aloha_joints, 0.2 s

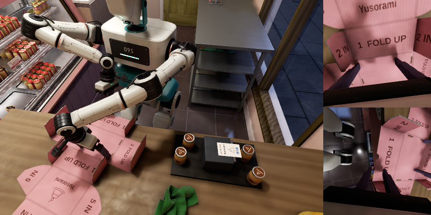R joints 117 17 -115 140 -102 69 32, 304 -69 30, 32 0 -95, 95 3 32, 40. L joints 97 -3 -114 45 -58 88 44, 522 11 17, -22 0 -97, 1 -100 0, 128. Torso joints 286. Base. Camera 811 452 767, -63 -27 -73, -40 91 1
[1.698, -0.060, -1.998, 0.780, -1.006, 1.530, 0.760, 1.00, 2.047, 0.294, -1.999, 2.448, -1.775, 1.208, 0.563, 0.31, 0.286, 0.000, 0.000, 0.000]

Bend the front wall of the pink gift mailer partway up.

[1.681, -0.066, -2.005, 0.768, -1.012, 1.520, 0.755, 1.00, 2.014, 0.288, -2.035, 2.427, -1.826, 1.197, 0.563, 0.31, 0.286, 0.000, 0.000, 0.000]
